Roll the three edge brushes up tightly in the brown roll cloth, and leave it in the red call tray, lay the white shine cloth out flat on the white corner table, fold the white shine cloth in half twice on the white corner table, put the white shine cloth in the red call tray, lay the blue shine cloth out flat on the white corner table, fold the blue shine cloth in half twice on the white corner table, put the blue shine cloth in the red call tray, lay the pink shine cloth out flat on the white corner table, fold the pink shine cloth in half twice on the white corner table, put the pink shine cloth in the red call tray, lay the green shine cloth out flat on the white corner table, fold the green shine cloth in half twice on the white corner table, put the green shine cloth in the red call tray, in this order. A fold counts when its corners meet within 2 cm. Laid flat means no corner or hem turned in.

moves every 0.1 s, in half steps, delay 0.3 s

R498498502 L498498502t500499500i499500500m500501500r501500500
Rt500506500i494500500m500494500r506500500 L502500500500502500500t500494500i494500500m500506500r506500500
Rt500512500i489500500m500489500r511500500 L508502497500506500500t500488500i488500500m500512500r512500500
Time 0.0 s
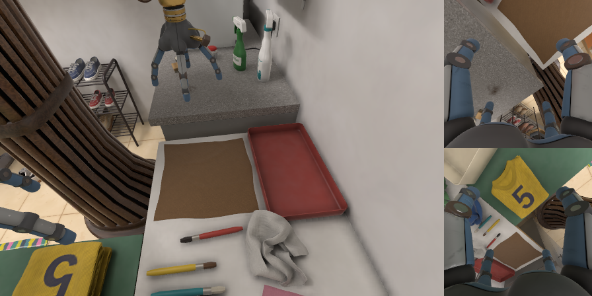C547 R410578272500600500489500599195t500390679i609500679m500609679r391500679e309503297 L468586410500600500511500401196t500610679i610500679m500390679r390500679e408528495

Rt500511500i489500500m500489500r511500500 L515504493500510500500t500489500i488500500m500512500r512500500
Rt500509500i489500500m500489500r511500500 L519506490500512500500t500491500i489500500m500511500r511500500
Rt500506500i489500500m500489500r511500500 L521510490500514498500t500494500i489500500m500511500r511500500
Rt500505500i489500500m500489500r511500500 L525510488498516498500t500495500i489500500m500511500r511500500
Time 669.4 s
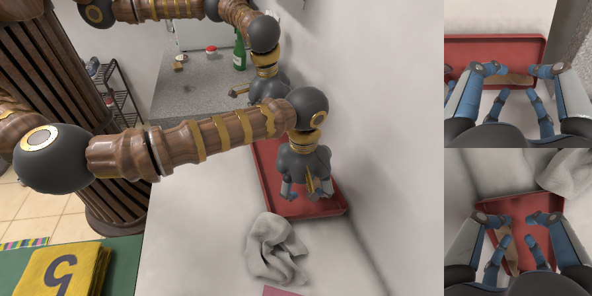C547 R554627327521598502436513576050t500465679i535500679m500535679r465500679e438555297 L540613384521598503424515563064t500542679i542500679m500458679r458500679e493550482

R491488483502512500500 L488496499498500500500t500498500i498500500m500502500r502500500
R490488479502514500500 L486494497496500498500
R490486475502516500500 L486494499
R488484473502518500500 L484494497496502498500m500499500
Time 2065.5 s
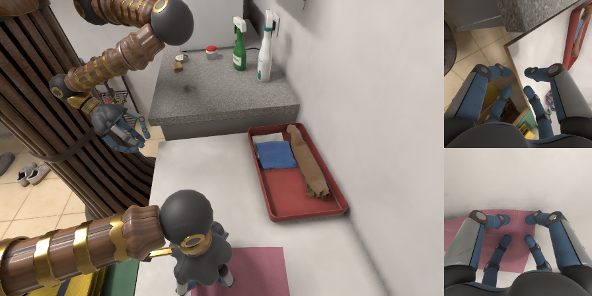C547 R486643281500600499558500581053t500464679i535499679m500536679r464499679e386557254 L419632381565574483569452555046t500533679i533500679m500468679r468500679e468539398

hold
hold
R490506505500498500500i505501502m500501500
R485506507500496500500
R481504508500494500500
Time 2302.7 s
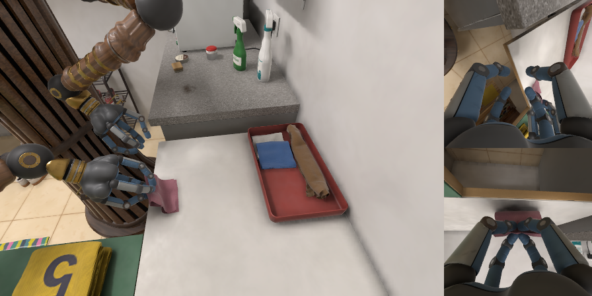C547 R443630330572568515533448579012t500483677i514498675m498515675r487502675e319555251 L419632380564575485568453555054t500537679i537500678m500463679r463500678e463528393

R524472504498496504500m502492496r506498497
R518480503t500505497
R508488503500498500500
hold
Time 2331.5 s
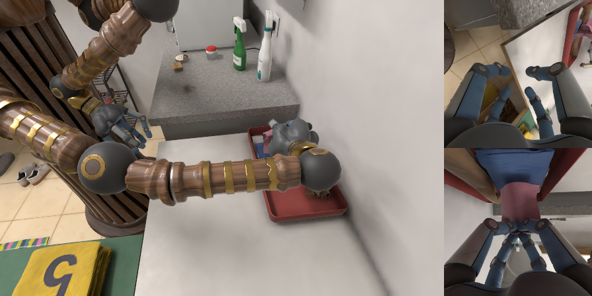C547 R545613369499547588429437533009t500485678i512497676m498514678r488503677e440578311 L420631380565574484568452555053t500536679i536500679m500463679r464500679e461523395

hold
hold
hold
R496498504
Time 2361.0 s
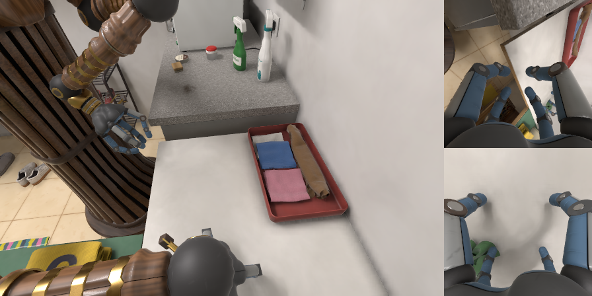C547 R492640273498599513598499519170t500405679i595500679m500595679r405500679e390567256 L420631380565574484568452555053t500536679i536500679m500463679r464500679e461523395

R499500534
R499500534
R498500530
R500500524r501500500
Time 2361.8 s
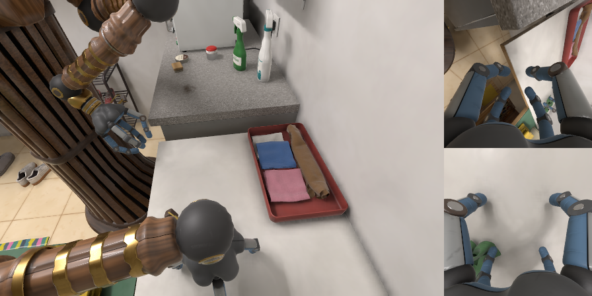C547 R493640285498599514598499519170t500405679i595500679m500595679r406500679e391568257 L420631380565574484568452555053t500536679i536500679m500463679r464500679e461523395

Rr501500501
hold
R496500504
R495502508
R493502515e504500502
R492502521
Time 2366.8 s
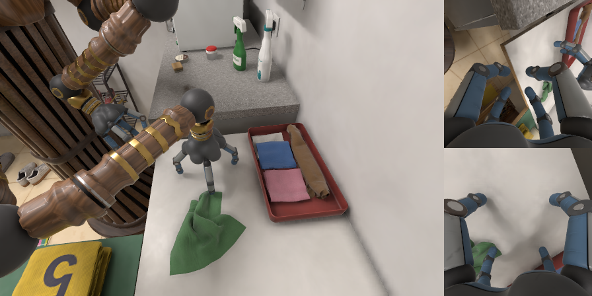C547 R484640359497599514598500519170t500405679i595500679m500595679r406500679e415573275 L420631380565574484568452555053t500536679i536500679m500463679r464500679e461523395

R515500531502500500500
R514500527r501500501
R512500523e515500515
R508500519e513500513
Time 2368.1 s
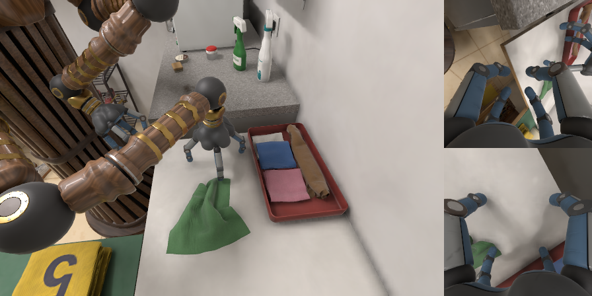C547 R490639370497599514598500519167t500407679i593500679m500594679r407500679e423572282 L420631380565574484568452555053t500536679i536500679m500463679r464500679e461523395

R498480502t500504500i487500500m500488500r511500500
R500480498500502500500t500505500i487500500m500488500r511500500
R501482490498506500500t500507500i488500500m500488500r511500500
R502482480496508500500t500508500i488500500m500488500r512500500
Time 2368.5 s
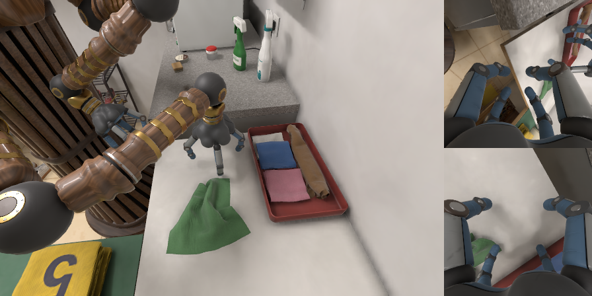C547 R490635370497599515598500519141t500418679i577500679m500579679r420500679e423571282 L420631380565574484568452555053t500536679i536500679m500463679r464500679e461523395

R504482472496510500500t500509500i488500500m500488500r512500500
R507482465496514500500t500510500i488500500m500488500r512500500e491484487
R507482459496516500500t500512500i488500500m500488500r512500500e491484487
R509484457494516500500t500512500i488500500m500488500r513500500e489484485
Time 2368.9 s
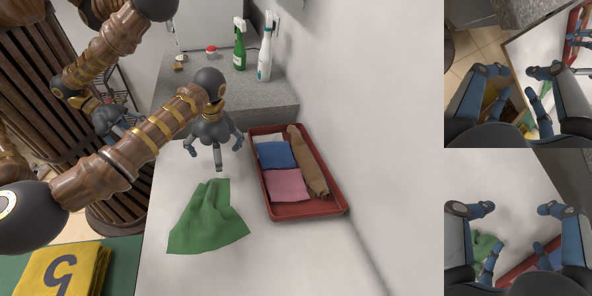C547 R491631366498599513599500514118t500427679i563500679m500564679r434500679e422568280 L420631380565574484568452555053t500536679i536500679m500463679r464500679e461523395

R508488455494516500500t500512500i488500500m500488500r513500500e489488487
R507490457496516500500t500512500i488500500m500488500r513500500e489488487
R507494459496514500500t500512500i488500500m500487500r513500500e489496489
R507496459496512500500t500512500i488500500m500487500r513500500e491494491
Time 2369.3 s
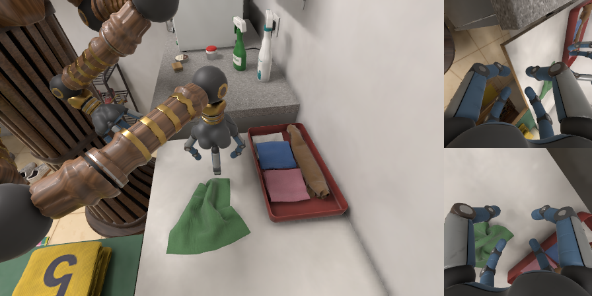C547 R493628357499599510600501502090t500441679i548500679m500550679r449500679e419565276 L420631380565574484568452555053t500536679i536500679m500463679r464500679e461523395

R509498459496510500500t500512500i488500500m500487500r513500500e491494491
R509500459496510500500t500512500i495500500m500494499r507500499
R509502459496510500500t500512500i495500500m500494499r506500499
R509502457496510500500t500501500i496500499m500496499r505500499
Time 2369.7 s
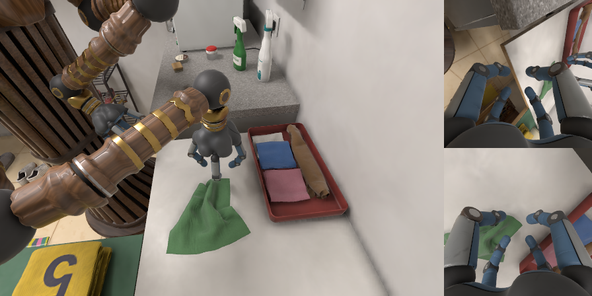C547 R495627347499600508600501492060t500456679i534500679m500535679r464500680e416563273 L420631380565574484568452555053t500536679i536500679m500463679r464500679e461523395

R508504455496510500500t500506497i486500495m500486495r514500495
R508504455496510500500t500504500i499500500m500499500r501500500
R511504457496510500500t500506498i495500497m500495497r505500497
R511504457496510498500t500511496i488500494m500489494r512500494e491494493
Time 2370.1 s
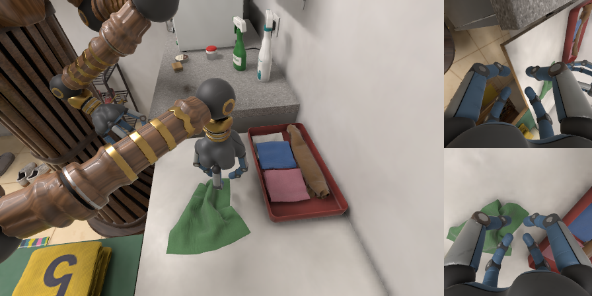C547 R497628337499600505599501484042t500466679i527500679m500528678r472500679e414563271 L420631380565574484568452555053t500536679i536500679m500463679r464500679e461523395

R509506457496508498500t500501501i504500502m500504502r496500502e491494493
R509504459498508500500t500501500i499500500m500499500r501500500e494498494
R509506463498508500500t500495503i511500505m500510505r489500505
R509506463
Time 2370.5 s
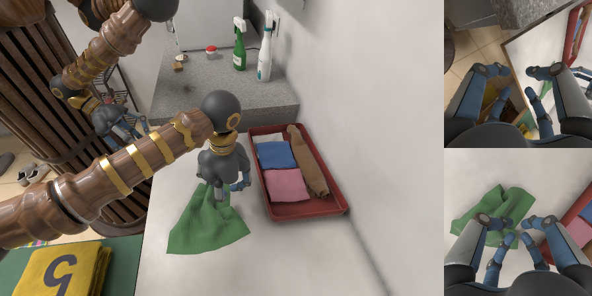C547 R500629326500600503597501476022t500476675i517500674m500518673r483500674e411562269 L420631380565574484568452555053t500536679i536500679m500463679r464500679e461523395

R507506467498504498500
R506506469498504500500
R504506474498502500500
R504508478
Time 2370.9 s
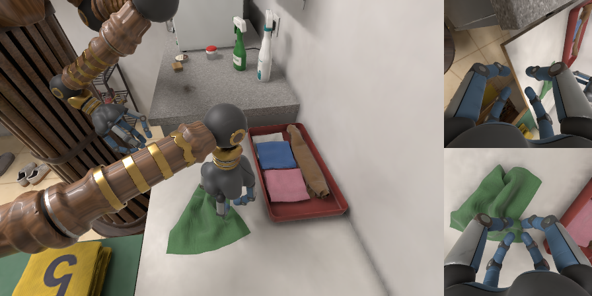C547 R502631318500600502596501472034t500472678i526500678m500526678r474500678e410563268 L420631380565574484568452555053t500536679i536500679m500463679r464500679e461523395

R504510480
R505510482
R505512482
R505514482
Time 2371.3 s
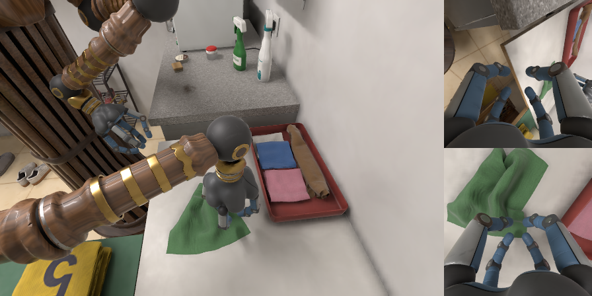C547 R503633311500600501596501471036t500472679i527500679m500527679r472500679e409564267 L420631380565574484568452555053t500536679i536500679m500463679r464500679e461523395

R503512486
R501510492e502500502
R502508496
R500506498
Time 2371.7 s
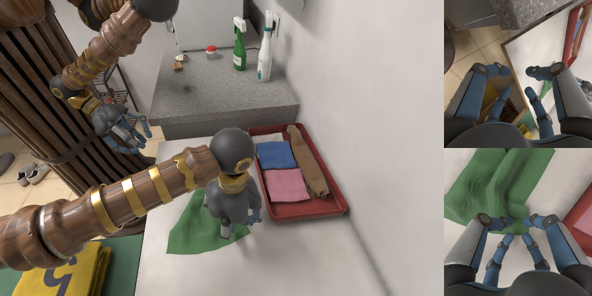C547 R505637307500600501596501471036t500472679i527500679m500527679r472500679e408565267 L420631380565574484568452555053t500536679i536500679m500463679r464500679e461523395

R498504502
R498504502
hold
R498502502
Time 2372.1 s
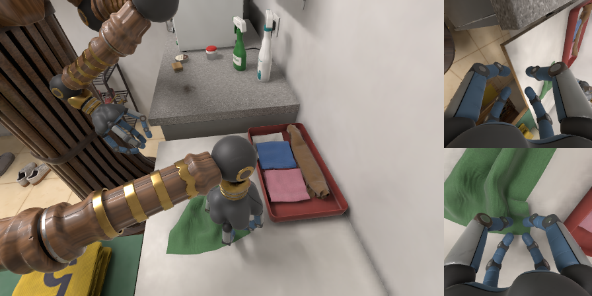C547 R505639305500600501596501471036t500472679i527500679m500527679r472500679e408565267 L420631380565574484568452555053t500536679i536500679m500463679r464500679e461523395

hold
hold
hold
R500500502
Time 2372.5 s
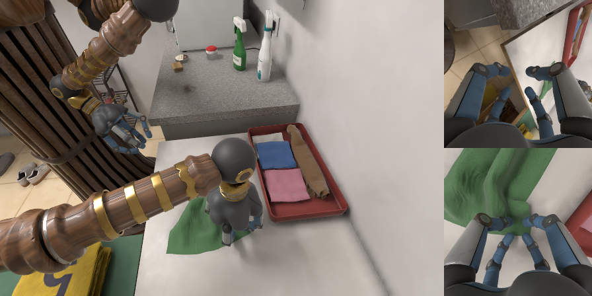C547 R505640305500600501596501471036t500472679i527500679m500527679r472500679e408566267 L420631380565574484568452555053t500536679i536500679m500463679r464500679e461523395

R500504502
R500506502
R500506500
R500506500498502500500
R500506500
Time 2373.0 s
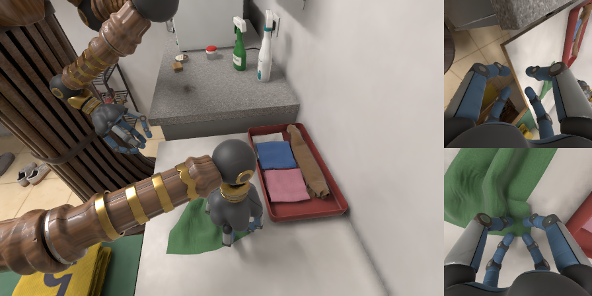C547 R505641305500600501596501471036t500472679i527500679m500527679r472500679e408567267 L420631380565574484568452555053t500536679i536500679m500463679r464500679e461523395

R500506500498500498500
R500504500
R500502502
R500504502
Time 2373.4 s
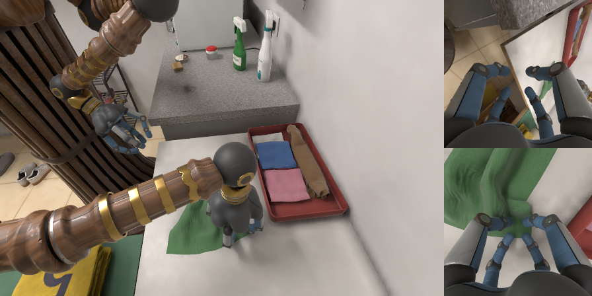C547 R505643305500600500595500470036t500472679i527500679m500527679r472500679e408567267 L420631380565574484568452555053t500536679i536500679m500463679r464500679e461523395

Ri501500500
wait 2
R500504498i502500501m501501501
R504504496500502500500t500500501m501502501
R505506492500506500500m500502501
R505506490500506500500
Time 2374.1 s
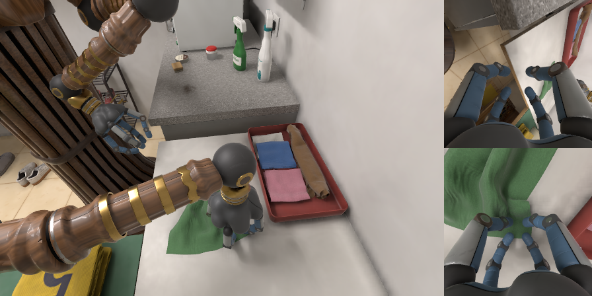C547 R506643305500600500595500470035t500472678i527500678m500527678r473500678e408568267 L420631380565574484568452555053t500536679i536500679m500463679r464500679e461523395

R507508487500506500500r498501501
R509508485500506500500m499503501
R509510485498506500500
R509510485498506500500
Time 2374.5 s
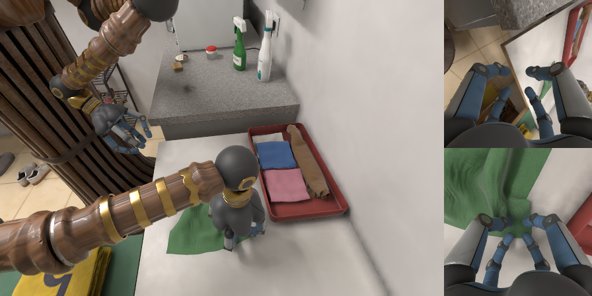C547 R507643303500600500594500467034t500473679i528499679m501527678r473500678e409568268 L420631380565574484568452555053t500536679i536500679m500463679r464500679e461523395

R511510483498508500500i502501501
R511510483500508500500m499504502r497501502
R513510481500506498500i502502502e508498505
R513510481498506498500t500498500
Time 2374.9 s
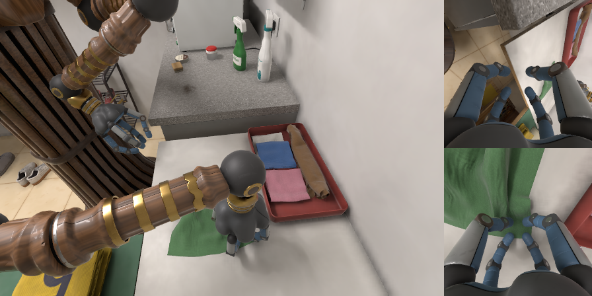C547 R509643299499600500593501462034t500473679i527499678m500527678r473500678e410568269 L420631380565574484568452555053t500536679i536500679m500463679r464500679e461523395

R515510481498508500500r496501502
R515510481498508500500m499504502
R516510479498506498500i503502501
R516510477500506498500m499505502
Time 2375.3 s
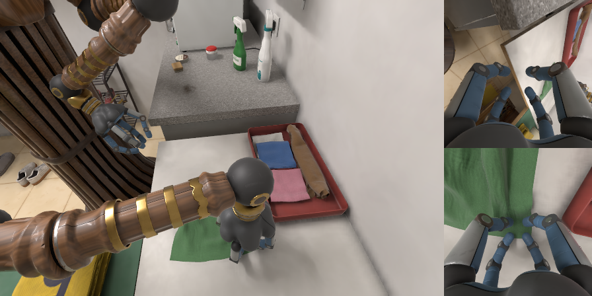C547 R512643295500600500591501458035t500472679i527499679m500527678r473500679e412566270 L420631380565574484568452555053t500536679i536500679m500463679r464500679e461523395

R516510479500508500500t500501500i504502501r495501501
R516510479498508500500m500505502r495501502
R517510481498506500500
R516510479498506500500
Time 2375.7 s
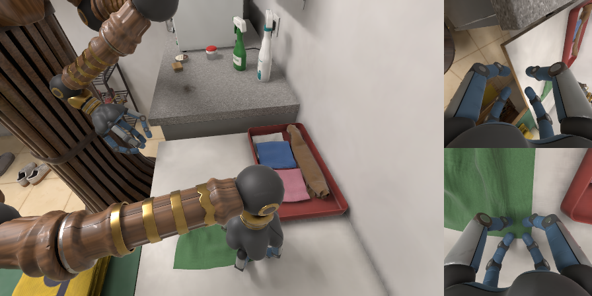C547 R516643290500600501588500453036t500471679i527500679m500527679r473500679e414566272 L420631380565574484568452555053t500536679i536500679m500463679r464500679e461523395

R516510479500506500500r496501502
R517510481500506500500i502502502
R517510483498506500500
R517510481i502501502
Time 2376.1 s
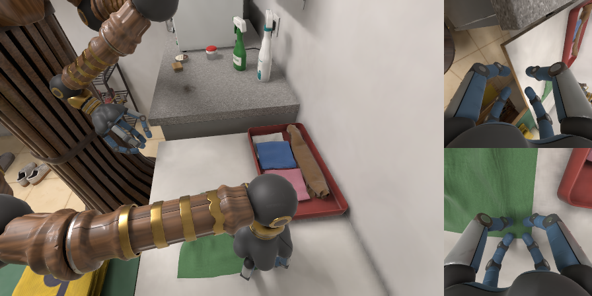C547 R520643286500600500586500449036t500472679i528500679m500527678r472500679e417566274 L420631380565574484568452555053t500536679i536500679m500463679r464500679e461523395

R519510480500504500500m500505503
R520510480500506500500
R520510478r496502502
R520510480498504500500m500506503
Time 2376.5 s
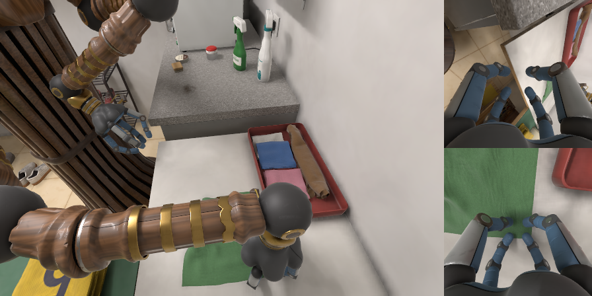C547 R524643282499600500584501446036t500472679i527500679m500527679r472500679e421566278 L420631380565574484568452555053t500536679i536500679m500463679r464500679e461523395

R519510480i504501501
R519510482498504500500
R519510482m499507502
R519510484500504498500
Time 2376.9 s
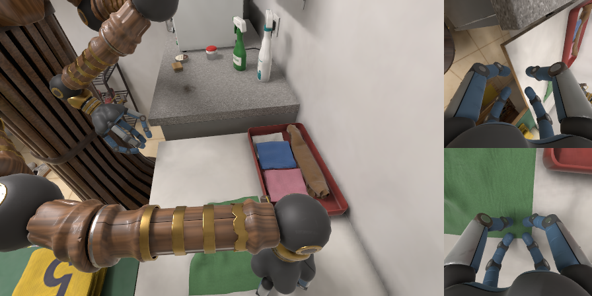C547 R529643277499600500582501443035t500472679i527500679m500527679r472500679e426565283 L420631380565574484568452555053t500536679i536500679m500463679r464500679e461523395

R515510485
R511510487498502500500r497501502
R509510491498502500500
R506510496i502500502
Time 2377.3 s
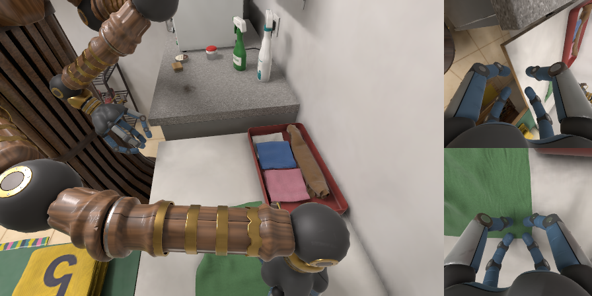C547 R534643273500600501580500441036t500472679i528501679m500528679r472500679e431564289 L420631380565574484568452555053t500536679i536500679m500463679r464500679e461523395

hold
R498510500m500506503
hold
hold
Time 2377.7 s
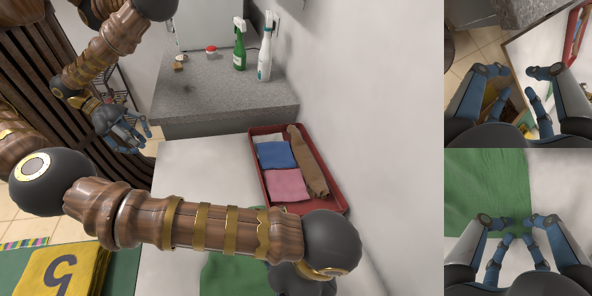C547 R536643271500600500580500440036t500472679i528501679m500528679r472500679e434563293 L420631380565574484568452555053t500536679i536500679m500463679r464500679e461523395

R496504500i504500501
R496498502m500505502
R496492502i504500501
R496484502t500497500i505500501m500507502r494499501
R493480507t500492500i507500500m500512501r489499500
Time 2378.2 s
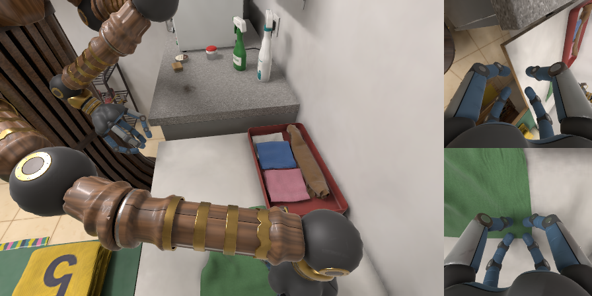C547 R536643271500600500580500440037t500472679i528501679m500529679r472501680e434563293 L420631380565574484568452555053t500536679i536500679m500463679r464500679e461523395

R489480511t500487500i511500499m500511499r488499499e500488494
R485484515t500484500i514500499m500512498r486499499
R483486517t500483500i517500499m500513498r485500499
R481490520t500482500i518500500m500516499r483500499
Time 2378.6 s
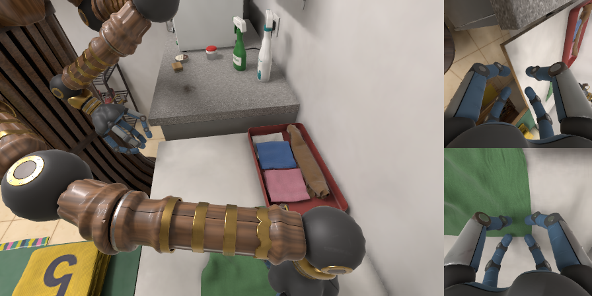C547 R535640272500600499580500440055t500465679i536500679m500540681r462500680e432561290 L420631380565574484568452555053t500536679i536500679m500463679r464500679e461523395

R481492518502502500500t500482500i519500500m500518500r482500500
R481494520t500486500i515500500m500515500r485500500
R482496522
R482498524
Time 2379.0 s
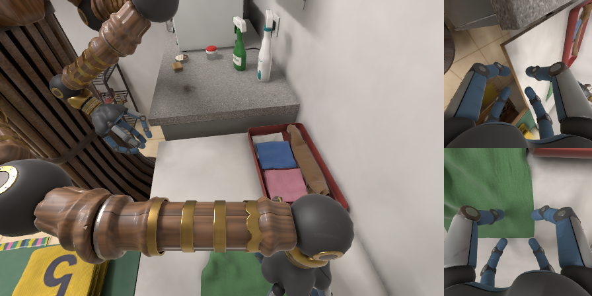C547 R532638275500600500580499439095t500442679i556500679m500557679r443500679e427561284 L420631380565574484568452555053t500536679i536500679m500463679r464500679e461523395

R482500522
R482498524
R482498524
R482498524e493500493
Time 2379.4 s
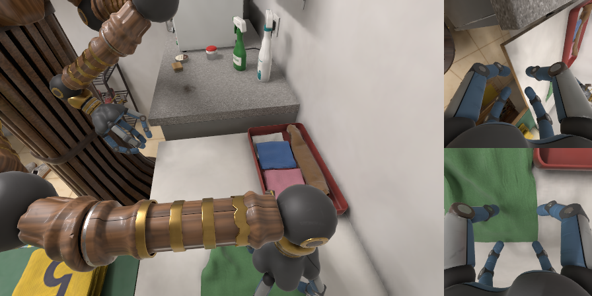C547 R528638279500600500579500439112t500434679i565500679m500566679r434500679e423562279 L420631380565574484568452555053t500536679i536500679m500463679r464500679e461523395

R484498521
R485498519
R487500519
R491500515
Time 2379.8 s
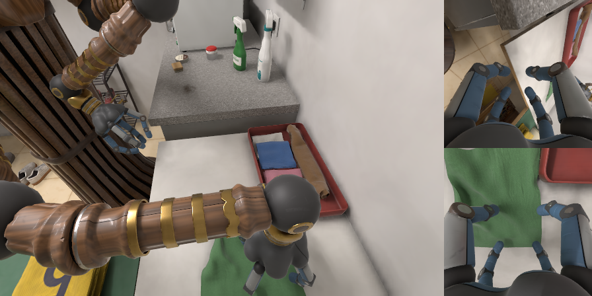C547 R524638284500600500579500439112t500434679i565500679m500566679r434500679e420562276 L420631380565574484568452555053t500536679i536500679m500463679r464500679e461523395

R495498510
R496500506
R496502504
R498506504
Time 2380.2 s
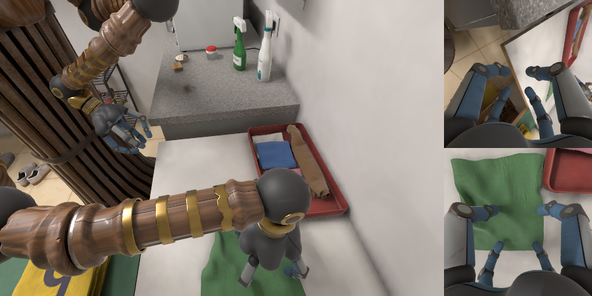C547 R523638286500600500579500439112t500434679i565500679m500566679r434500679e418563275 L420631380565574484568452555053t500536679i536500679m500463679r464500679e461523395

R498508504
R498506504
R498504504
hold
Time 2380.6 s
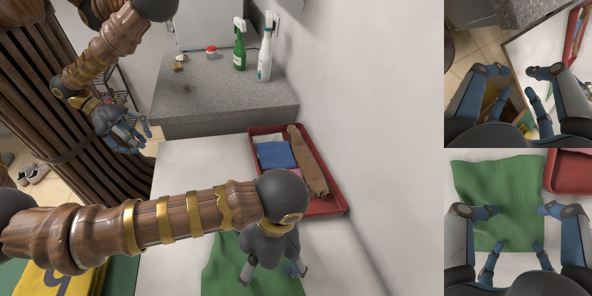C547 R522640287500600500579500439112t500434679i565500679m500566679r434500679e418564275 L420631380565574484568452555053t500536679i536500679m500463679r464500679e461523395

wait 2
R498500500
R496502498
R494502498
R494504498500498500500
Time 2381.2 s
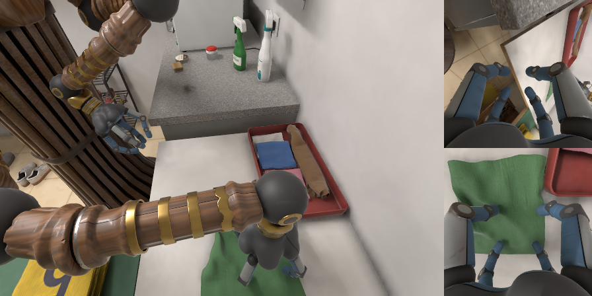C547 R522640287500600500579500439112t500434679i565500679m500566679r434500679e418565275 L420631380565574484568452555053t500536679i536500679m500463679r464500679e461523395

R494506498
R494506498
R496504498
R496502500
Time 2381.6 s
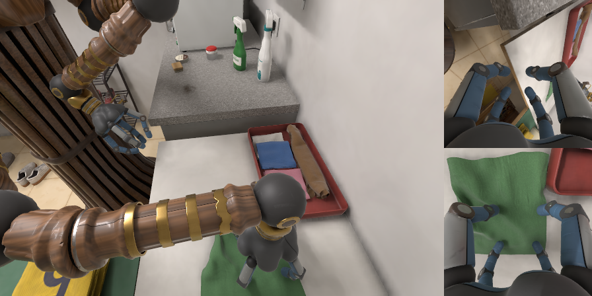C547 R522642286500600500580500440112t500434679i565500679m500566679r434500679e417566275 L420631380565574484568452555053t500536679i536500679m500463679r464500679e461523395

hold
R498502502
hold
R498502502500500500500
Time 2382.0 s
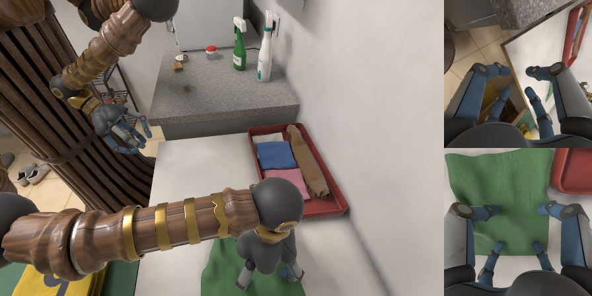C547 R521643286500600500580500440112t500434679i565500679m500566679r435500679e417566274 L420631380565574484568452555053t500536679i536500679m500463679r464500679e461523395

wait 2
R494502500i500499500
R490502501r498499500
R486504499
R482504499
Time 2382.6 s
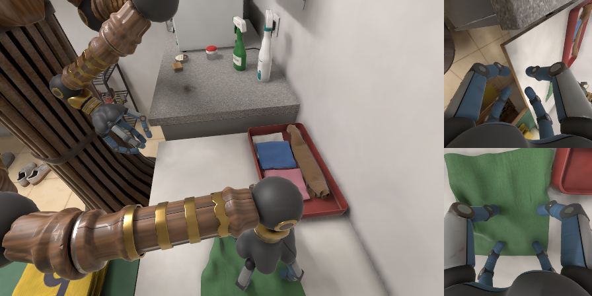C547 R521643286500600500580500440112t500434679i566500679m500566679r435500679e417566274 L420631380565574484568452555053t500536679i536500679m500463679r464500679e461523395

R480504500
R478504500e489502491
R478506500m500499500r498499501e489502491
R476506500
